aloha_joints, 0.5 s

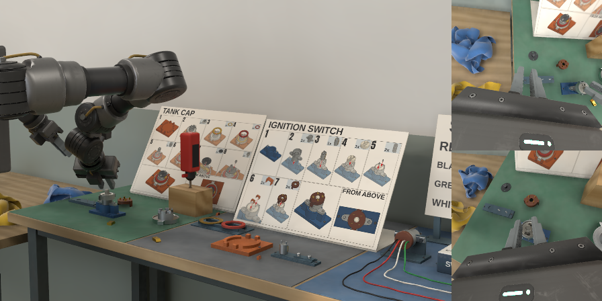R joints 94 12 -119 117 -38 -54 -34, 542 4 86, 66 39 -64, 51 -86 1, 21. L joints 86 43 -86 124 -75 -41 -27, 572 219 149, 66 -14 -74, -20 -98 1, 14. Torso joints 759. Base. Camera -707 -1482 491, 75 64 -16, 65 -76 1
[1.503, 0.749, -1.501, 2.172, -1.303, -0.713, -0.467, 0.13, 1.643, 0.217, -2.069, 2.036, -0.662, -0.944, -0.597, 0.19, 0.759, 0.000, 0.000, 0.000]

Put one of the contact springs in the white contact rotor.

[1.683, 0.461, -1.798, 1.902, -1.266, -0.324, -0.236, 0.13, 1.770, 0.355, -2.063, 2.159, -0.797, -0.880, -0.429, 0.19, 0.757, 0.000, 0.000, 0.000]
